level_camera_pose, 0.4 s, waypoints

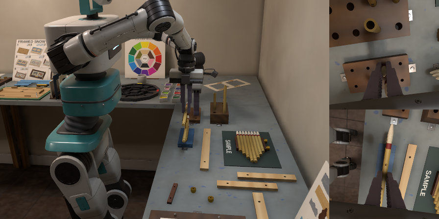R 74 493 1233, -1 100 1, 99 1 -14, 11. L 137 595 1452, 0 100 0, -13 0 -99, 10. Base. Camera 628, -1 37 93, 100 3 0
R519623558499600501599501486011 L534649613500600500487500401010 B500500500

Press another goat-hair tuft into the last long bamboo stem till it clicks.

R519624558499600501599501486000 L534649613500600500487500401000
